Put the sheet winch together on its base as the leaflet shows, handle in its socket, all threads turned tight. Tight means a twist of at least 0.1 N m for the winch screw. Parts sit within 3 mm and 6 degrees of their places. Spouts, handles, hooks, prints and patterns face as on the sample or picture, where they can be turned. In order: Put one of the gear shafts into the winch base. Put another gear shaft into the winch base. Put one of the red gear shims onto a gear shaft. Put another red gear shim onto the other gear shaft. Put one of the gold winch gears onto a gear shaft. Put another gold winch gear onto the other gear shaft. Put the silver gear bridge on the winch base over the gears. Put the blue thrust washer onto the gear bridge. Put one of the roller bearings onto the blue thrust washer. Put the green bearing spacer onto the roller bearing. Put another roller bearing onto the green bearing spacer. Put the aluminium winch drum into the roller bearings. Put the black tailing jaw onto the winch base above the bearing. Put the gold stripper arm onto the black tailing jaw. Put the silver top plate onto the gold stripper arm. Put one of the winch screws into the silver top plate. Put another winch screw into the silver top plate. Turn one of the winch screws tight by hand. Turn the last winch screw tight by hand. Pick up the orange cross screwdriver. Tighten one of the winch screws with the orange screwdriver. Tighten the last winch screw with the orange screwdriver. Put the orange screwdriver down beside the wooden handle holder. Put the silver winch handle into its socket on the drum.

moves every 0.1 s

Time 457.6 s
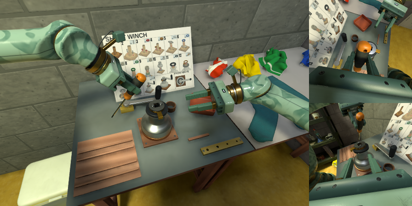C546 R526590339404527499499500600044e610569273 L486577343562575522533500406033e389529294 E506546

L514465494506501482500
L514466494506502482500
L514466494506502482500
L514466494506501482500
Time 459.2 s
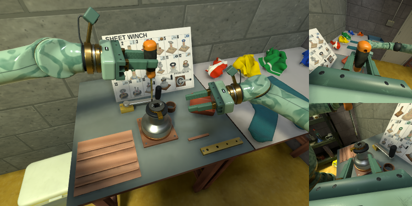C546 R526590339404527499499500600044e610569274 L499550337594519528529499404033e383542289 E506546

hold
hold
L501501499500501502500
L502502500500502504500
L502503501499501505500
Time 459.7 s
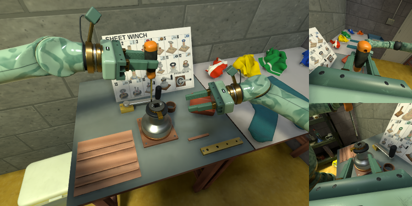C546 R526590339404527499499500600044e610569274 L500550337594521527528500404033e383542290 E506546

L501503500499501504500
L500502500500501503500
L500500500500500501500
hold
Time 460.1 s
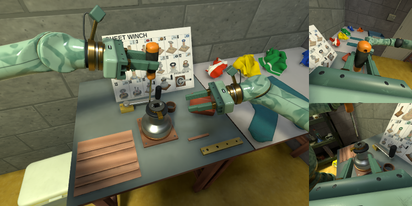C546 R526590339404527499499500600044e610569274 L500551337593526526527500404033e384541291 E506546

hold
hold
L500501499
L500503498
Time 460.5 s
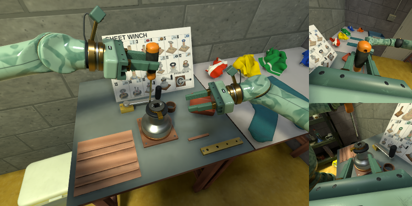C546 R526590339404527499499500600044e610569274 L500552337593526526527500404033e384541291 E506546

L500504498
L500504499
L500505500
L500505500
